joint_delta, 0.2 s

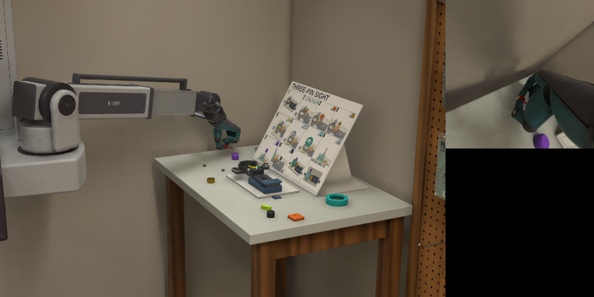R joints -32 80 189 2 -42 -3, 693 433 11, 2 1 -100, 82 57 3, 0, tips 18 38 104, 19 57 103, 7 32 76, -8 29 69, -16 30 60. Torso joints 704. Base. Camera -84 -1946 733, 30 91 -28, 95 -31 0

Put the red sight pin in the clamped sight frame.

R535498472653542263500t501503498i501496498m500500499r500500498l500500501
